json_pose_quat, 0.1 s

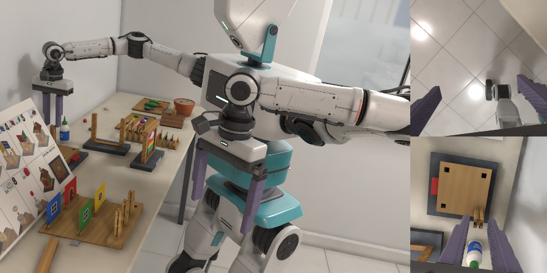R 455 -571 123, 1 0 -100, 72 -69 1, 30. L 380 290 254, 0 1 -100, 14 -99 -1, 128. Base. Camera 854 774 675, -60 -71 -37, -80 59 15
{"right": {"position": [0.455, -0.571, 0.123], "rotation": [0.003, 0.920, 0.392, 0.002], "gripper": 0.030}, "left": {"position": [0.380, 0.290, 0.254], "rotation": [0.003, -0.997, -0.071, 0.001], "gripper": 0.128}, "base": [0.000, 0.000, 0.000]}

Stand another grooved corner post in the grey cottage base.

{"right": {"position": [0.454, -0.555, 0.156], "rotation": [0.002, 0.920, 0.393, 0.001]}}
